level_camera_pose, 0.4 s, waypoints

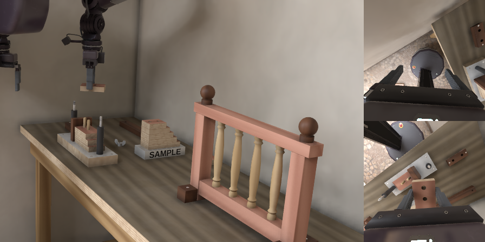R -293 320 1720, 0 100 -1, -7 1 100, 55. L -625 362 1781, 0 100 0, 100 0 -3, 110. Base. Camera 540, 2 24 97, 100 -7 0
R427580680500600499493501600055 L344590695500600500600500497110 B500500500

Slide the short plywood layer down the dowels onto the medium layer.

R426580679500600500493500600045 L343590694501600500600499496110 B481508448
